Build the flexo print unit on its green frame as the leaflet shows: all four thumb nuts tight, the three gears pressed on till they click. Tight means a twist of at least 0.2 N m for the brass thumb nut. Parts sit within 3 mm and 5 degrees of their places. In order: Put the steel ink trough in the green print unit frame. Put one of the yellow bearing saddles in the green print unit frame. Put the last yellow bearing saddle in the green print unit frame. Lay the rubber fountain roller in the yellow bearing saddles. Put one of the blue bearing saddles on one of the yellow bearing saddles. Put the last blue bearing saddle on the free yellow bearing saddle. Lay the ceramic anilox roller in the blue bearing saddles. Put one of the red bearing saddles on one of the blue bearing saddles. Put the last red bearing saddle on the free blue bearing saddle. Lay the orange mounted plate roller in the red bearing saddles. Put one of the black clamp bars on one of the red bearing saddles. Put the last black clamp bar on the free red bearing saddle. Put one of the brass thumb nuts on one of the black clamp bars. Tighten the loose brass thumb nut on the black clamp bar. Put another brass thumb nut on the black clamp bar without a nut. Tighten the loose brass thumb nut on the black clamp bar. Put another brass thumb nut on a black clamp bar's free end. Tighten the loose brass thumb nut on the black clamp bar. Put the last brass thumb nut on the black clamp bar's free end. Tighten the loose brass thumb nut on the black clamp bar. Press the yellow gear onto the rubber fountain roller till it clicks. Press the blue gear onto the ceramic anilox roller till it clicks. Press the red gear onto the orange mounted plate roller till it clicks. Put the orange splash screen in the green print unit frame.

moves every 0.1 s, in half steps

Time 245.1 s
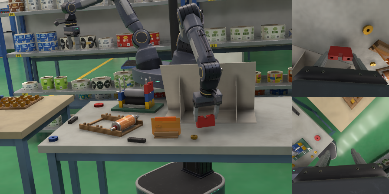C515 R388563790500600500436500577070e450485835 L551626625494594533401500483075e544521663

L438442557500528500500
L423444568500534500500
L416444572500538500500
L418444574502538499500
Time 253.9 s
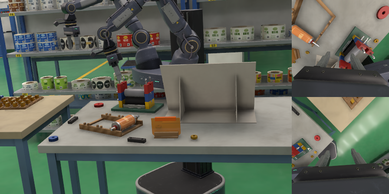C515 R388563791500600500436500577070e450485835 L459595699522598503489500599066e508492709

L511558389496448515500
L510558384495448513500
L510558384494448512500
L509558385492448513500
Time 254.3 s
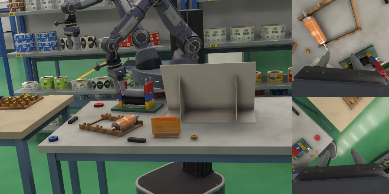C515 R388563791500600500436500577070e450485835 L461608674511599506452500588066e507498698

L510556387492450513500
L511552396491454511500
L509544410491460509500
L507532431492468506500
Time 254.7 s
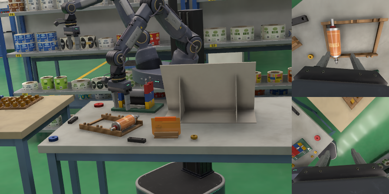C515 R388563791500600500436500577070e450485835 L463620651502600502425500566066e505508688

L505522452494478505500
L502510479497490502500
hold
hold
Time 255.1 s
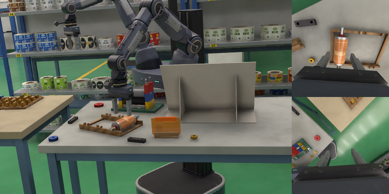C515 R388563791500600500436500577070e450485835 L463623645500600500419500558066e505511686

L501498502
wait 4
L501498502
L500498503
hold
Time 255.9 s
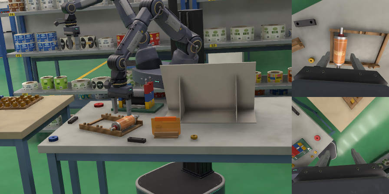C515 R388563791500600500436500577070e450485835 L463623645500600500419500558066e504511686

hold
hold
L504528499500500500496
L504556499500498500500
L504562499
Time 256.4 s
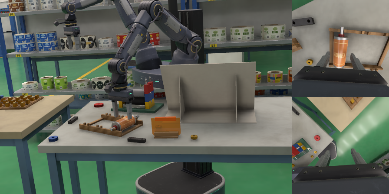C515 R388563791500600500436500577070e450485835 L463629645500600500418500558066e503515684

L503546500500500500506
L501524502500500500514
L501506502
hold
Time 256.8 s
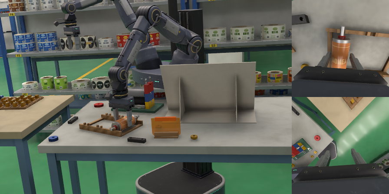C515 R388563791500600500436500577070e450485835 L463635645500600500418500558067e501519683

L503498500500500503460
L503498500500500503460
L503500500500500500460
L501500502500500500460
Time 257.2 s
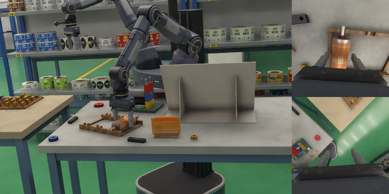C515 R388563791500600500436500577070e450485835 L463635645499600500418500558066e501519683

L501498502500500500460
L501498502500500500460
L501498502500500500490
L501498502500500500490
L501498502500500500490
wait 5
